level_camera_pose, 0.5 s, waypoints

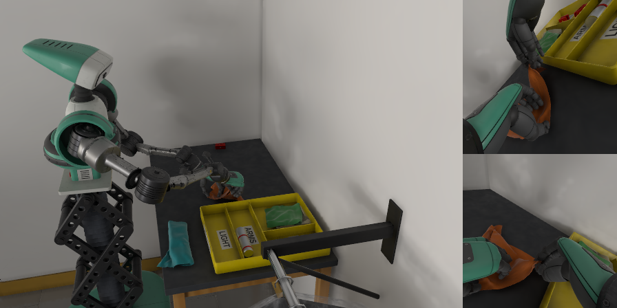R -22 995 1560, -10 94 32, 89 -6 45, 0, tips 16 49 122, 22 58 127, 5 43 124, -13 47 122, -28 49 109. L -106 1052 1620, 9 100 0, -99 9 14, 34, tips 15 -23 124, 20 -72 125, 3 -71 126, -13 -72 122, -27 -74 110. Base. Camera 1069, -1 47 88, 100 3 0
R494749640490594532589494545000t500500500i500500500m500500500r500500500l500500500 L473763655509600500401509514034t500500500i500500500m500500500r500500500l500500500 B500500500

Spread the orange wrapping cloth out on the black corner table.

R495749640t500505498i498491497 L471764653513599499402513514034t500501500m501500499l500500499
